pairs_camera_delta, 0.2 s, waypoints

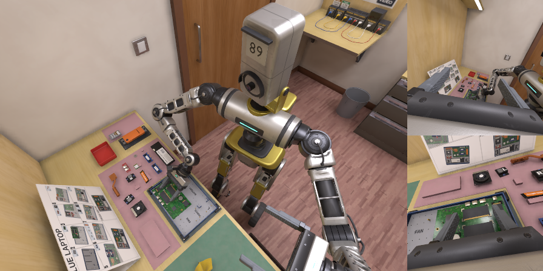R -176 277 1020, -58 79 20, -65 -59 47, 75. L 119 212 450, -81 -40 42, 58 -64 50, 110. Base. Camera 1020, -3 -60 -80

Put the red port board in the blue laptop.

R: position x=-14 y=-16 z=-9 rotation rx=+0.2 ry=+2.7 rz=+4.4 grip=-31 | L: position x=+0 y=+0 z=+0 | base forward=+0 left=+0 turn_left=+0.0
